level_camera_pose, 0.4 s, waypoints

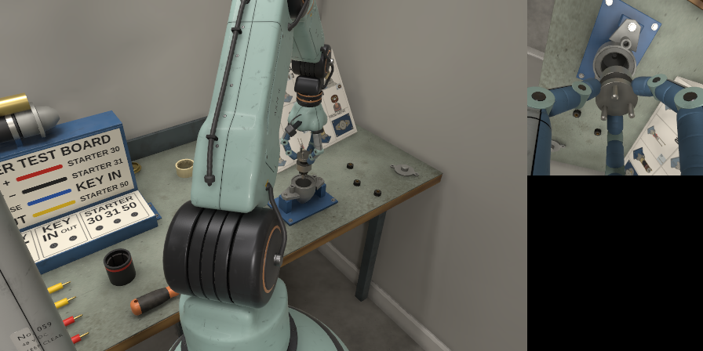R 102 579 883, -1 100 0, -48 -1 87, 35, tips 0 -24 146, 23 13 146, -23 13 146. Base. Camera 744, 0 59 81, 100 1 0
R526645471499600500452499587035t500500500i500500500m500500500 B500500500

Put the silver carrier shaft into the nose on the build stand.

R526652470499600500454500589020t500520490i472486484m527485484
